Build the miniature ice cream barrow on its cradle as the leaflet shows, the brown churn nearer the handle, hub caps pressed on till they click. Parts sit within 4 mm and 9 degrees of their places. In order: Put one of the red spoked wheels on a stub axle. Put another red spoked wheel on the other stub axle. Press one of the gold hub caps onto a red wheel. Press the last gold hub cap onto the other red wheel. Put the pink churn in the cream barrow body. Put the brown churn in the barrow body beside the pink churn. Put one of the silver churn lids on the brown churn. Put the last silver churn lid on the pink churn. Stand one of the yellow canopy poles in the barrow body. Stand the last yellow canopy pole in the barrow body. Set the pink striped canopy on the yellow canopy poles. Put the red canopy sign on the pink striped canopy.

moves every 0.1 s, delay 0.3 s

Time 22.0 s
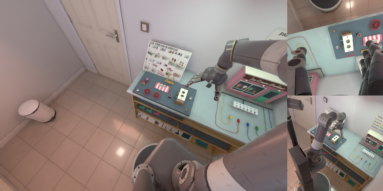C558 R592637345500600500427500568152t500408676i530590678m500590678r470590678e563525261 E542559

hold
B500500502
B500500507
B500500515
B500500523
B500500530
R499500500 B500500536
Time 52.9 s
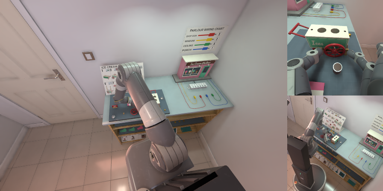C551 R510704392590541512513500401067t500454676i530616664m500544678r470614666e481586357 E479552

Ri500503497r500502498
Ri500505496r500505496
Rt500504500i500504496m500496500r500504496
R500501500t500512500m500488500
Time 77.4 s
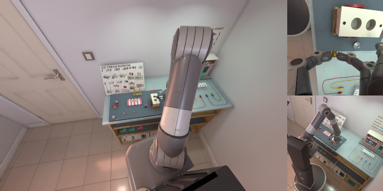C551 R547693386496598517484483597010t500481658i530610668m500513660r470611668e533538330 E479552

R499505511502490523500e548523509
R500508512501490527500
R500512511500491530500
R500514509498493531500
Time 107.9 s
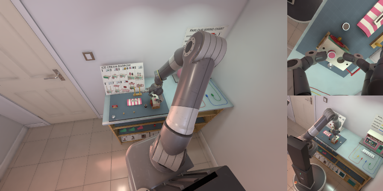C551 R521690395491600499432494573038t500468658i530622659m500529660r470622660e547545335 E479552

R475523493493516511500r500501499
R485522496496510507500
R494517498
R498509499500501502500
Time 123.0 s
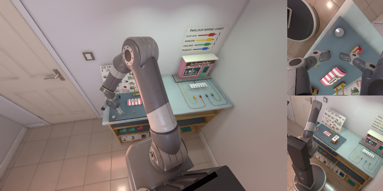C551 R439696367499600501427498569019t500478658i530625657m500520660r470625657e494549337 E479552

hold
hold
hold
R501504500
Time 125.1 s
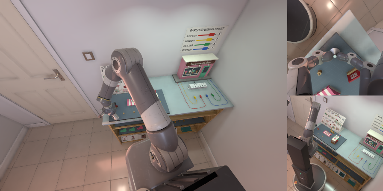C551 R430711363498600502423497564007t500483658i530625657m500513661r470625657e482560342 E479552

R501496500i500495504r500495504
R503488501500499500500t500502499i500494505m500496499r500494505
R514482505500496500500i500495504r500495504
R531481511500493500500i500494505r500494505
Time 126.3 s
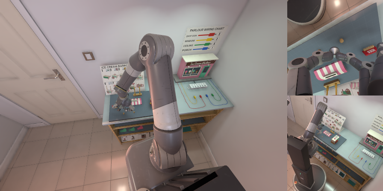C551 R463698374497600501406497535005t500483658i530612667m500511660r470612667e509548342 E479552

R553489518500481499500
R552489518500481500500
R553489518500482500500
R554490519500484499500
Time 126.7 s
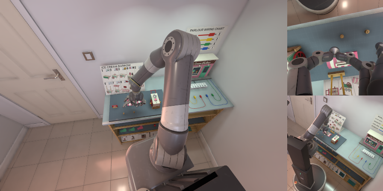C551 R487693382497600500400497506005t500483658i530610668m500511660r470610668e530546340 E479552

R553490519500486499500
R550491518500488500500
R541496514500491500500
R525504508
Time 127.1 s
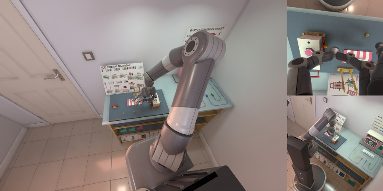C551 R511688390497600500402497479005t500483658i530610668m500511660r470610668e547545335 E479552

R510506505500498499500
R503503502
hold
hold
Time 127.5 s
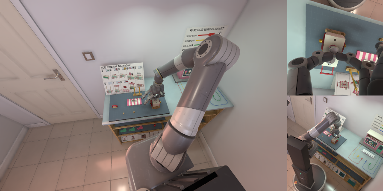C551 R526687395497600499405497468005t500483658i530610668m500511660r470610668e557547333 E479552

hold
R500501500
R500502500
R500503500
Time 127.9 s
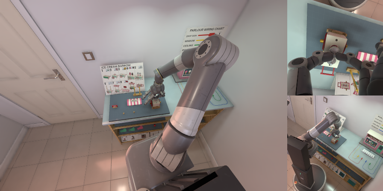C551 R526688395497600499405497467005t500483658i530610668m500511660r470610668e557548333 E479552

R500504501
R500504500499500501500
R500504500
R500505500
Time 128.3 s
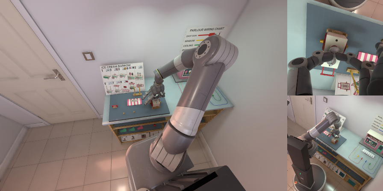C551 R526689395497600499405497468005t500483658i530610668m500511660r470610668e557548334 E479552

R500505500
hold
hold
Rm500498499
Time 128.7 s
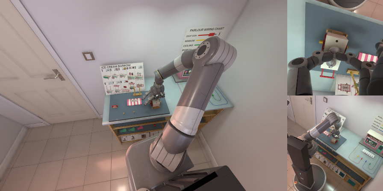C551 R526691395497600499405496468005t500483658i530610668m500511660r470610668e558550335 E479552

Rt500501500m500499500
R500500500t500499500m500501500
Rt500497500m500502500
Rt500496500m500504500
R499498499t500495500m500505500
R498490500t500493500i500507495m500509500r500507495
R495483504500498500500t500495500i500510493r500510493
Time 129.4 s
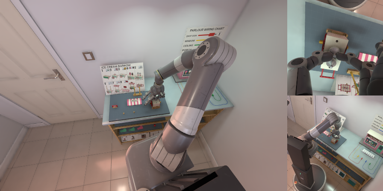C551 R526691395497600499405496468008t500482658i530610668m500513660r470610668e558550335 E479552

R482482516500493500500t500497500i500510493r500510493e497501503
R468486526500489501500i500507494r500508494
R461490533499484501500i500505496r500505496
R458492534499481502500
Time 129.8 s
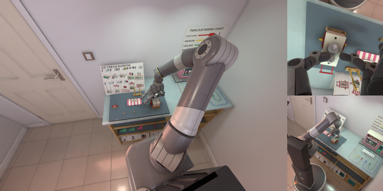C551 R524686397497600499406496465022t500476657i530618662m500521660r470618663e557548334 E479552

R458493533499480502500i500502498
R460494533499481501500r500501499
R461496532499484501500
R464498529500487501500
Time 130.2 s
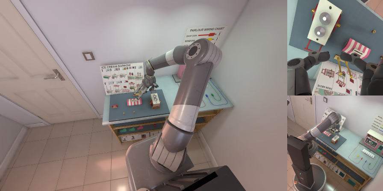C551 R507681411495600496418494442024t500475657i530624657m500522660r470624658e553554343 E479552

R475503519500492501500i500501500
R488506510
R497505504
R499501501501500500500
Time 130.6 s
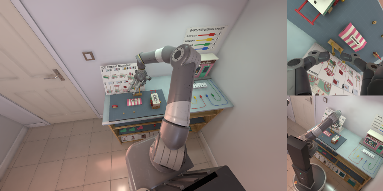C551 R491680424495600493434491425024t500475658i530624657m500522660r470624657e544565354 E479552

hold
hold
R501506500
R501513500
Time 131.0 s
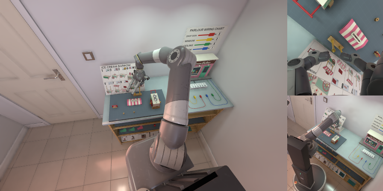C551 R489682426495600493435491424024t500475658i530625657m500522660r470624657e541568357 E479552

R500523500
R499529500e503517509
R500529500
R501526500
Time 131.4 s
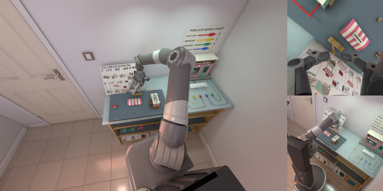C551 R489686426495600493435491424024t500475658i530625657m500522660r470624657e541569358 E479552

R500519500
R500513500
R500506500
hold
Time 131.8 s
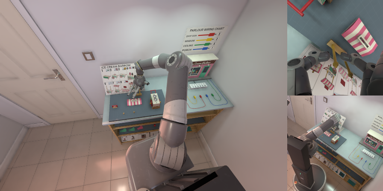C551 R489698426495600493435491425024t500475658i530625657m500522660r470624657e541577362 E479552

hold
hold
Rt500504501m500495500
Rt500505501
Rt500505500m500495500
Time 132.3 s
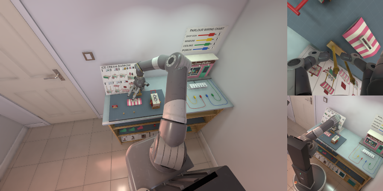C551 R489700426495600493435491424024t500475658i530625657m500522660r470624657e541579363 E479552

Rt500504500m500495500
Rt500504500m500495500
Rm500495500
Rt500504500m500495500
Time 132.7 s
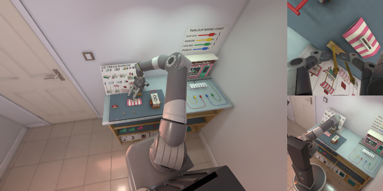C551 R489700426495600493435491424015t500479658i530625657m500517660r470624657e541579363 E479552

Rt500504499m500495499
Rt500505499m500495499
Rt500501499m500498499r500499501
R500499500t500501498i500496503m500497498r500495505
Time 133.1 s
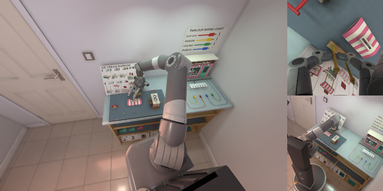C551 R489700426495600493435491424005t500483659i530625657m500512661r470624657e541579363 E479552

R500494500i500495505r500493506
R500488500i500495505r500493506
R500484500t500501499i500493506
R502483499i500496503m500498499r500496503
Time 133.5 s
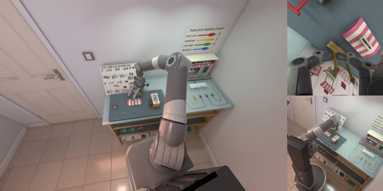C551 R489700426495600493435491424004t500484658i530622659m500511660r470622660e541578363 E479552

R510480496500502500500
R519475492500504500500
R530474488500510501500r500498501
R539477485499517501500
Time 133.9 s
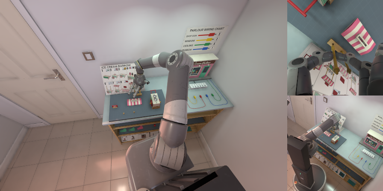C551 R490693426495600494435492425004t500483658i530615665m500510660r470615665e542575361 E479552

R544482483499521500500r500497501
R544485483499521500500
R542487484499516500500e522482475
R539491485499510500500e520487478
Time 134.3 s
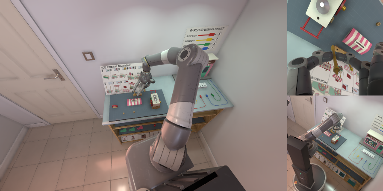C551 R504682420493600495421491439004t500483658i530612668m500510660r470612666e550564352 E479552

R527499490e513494488
R513506495e506501497
R503506499e502503501
hold
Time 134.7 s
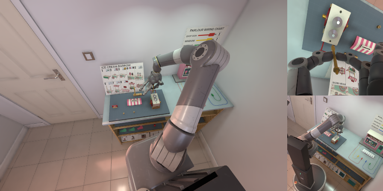C551 R522678413492600497410491457004t500483658i530612668m500510660r470610667e559555340 E479552

hold
hold
R500502500
R500503500500500501500
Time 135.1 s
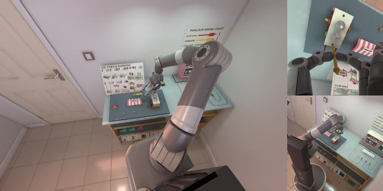C551 R524679413492600496410491457004t500483658i530612668m500510660r470611667e561555340 E479552

R500503499
R501504499
R500505500
R500506500
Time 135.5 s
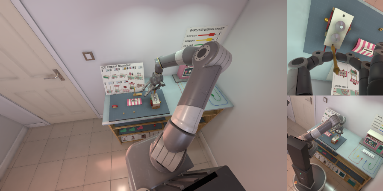C551 R524680413491600496410490457004t500483658i530612668m500510660r470611667e561556340 E479552

R500506500
R500505500
R500505500
R500505500
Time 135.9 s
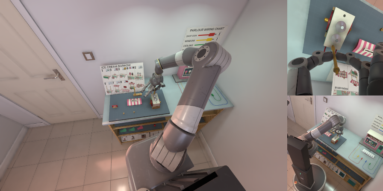C551 R524682412491599496410490457004t500483658i530612668m500510660r470611667e562557341 E479552

hold
hold
hold
Rt500501500i500503498m500499499
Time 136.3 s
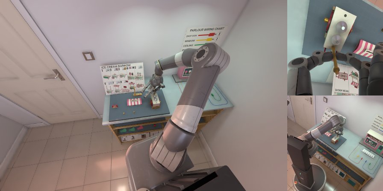C551 R524685412491599496410490457004t500483658i530612668m500510660r470611667e562558342 E479552

R500499500t500501500i500501500m500499500
Rt500498500m500501500
Rt500497500m500503500
Rt500495500m500504500
Rt500492500i500502499m500510500r500504498
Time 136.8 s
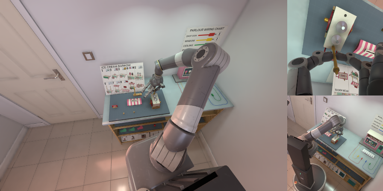C551 R524684412491600496410490457004t500483658i530612667m500511660r470611667e562558342 E479552

Rt500494500i500508494m500509500r500508495
R500497500i500509493r500509494
R500489500t500499500i500508493m500503500r500508494
R500481500i500505495r500506495
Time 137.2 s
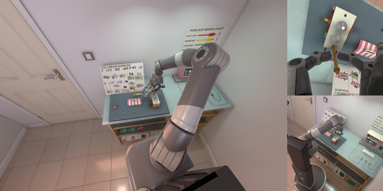C551 R524684412491599496410490457017t500477658i530614666m500518660r470613666e562558342 E479552

R500474499i500504497
R499471500i500505496r500502498
R495472501500502501500
R488476503500503500500r500501499
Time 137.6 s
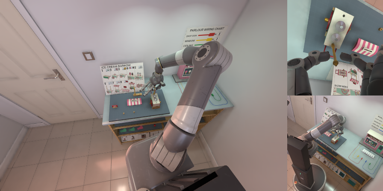C551 R524678412491600496410490457024t500475658i530620661m500522660r470623659e561555340 E479552

R472490507499508500500
R456505511499513500500
R449514513500517499500
R449514513501520499500e472510522
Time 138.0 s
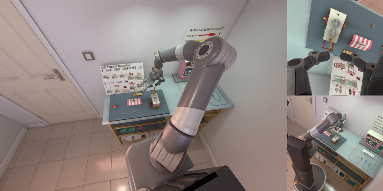C551 R520667414490599497409490460024t500475658i530624658m500522660r470624657e558550335 E479552

R450514512501520499500
R451514513501519499500
R452515512500516500500
R458514510501513500500
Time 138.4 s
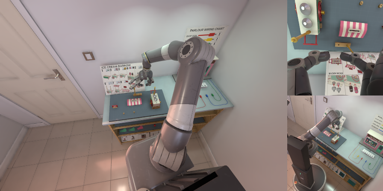C551 R498673419491600499401491487024t500475658i530623658m500522660r470624657e547553344 E479552

R473513507501508500500
R487512504
R497508502
R500503500
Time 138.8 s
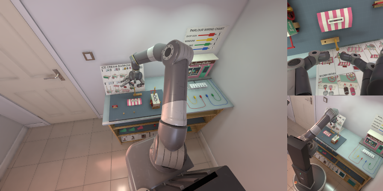C551 R478679424492600500401492510024t500475658i530623658m500522660r470624657e533559353 E479552

hold
hold
R500506500
R500513500
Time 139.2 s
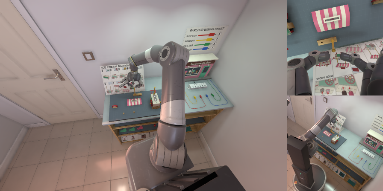C551 R476682425492600501401492511024t500475658i530623658m500522660r470624657e531562355 E479552

R500522500
R500528500
R500530500
R500527500
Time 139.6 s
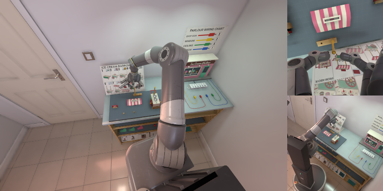C551 R476686425492600501401492511024t500475658i530623658m500522660r470624657e530563356 E479552

R500519500
R500512500
R501505500
hold
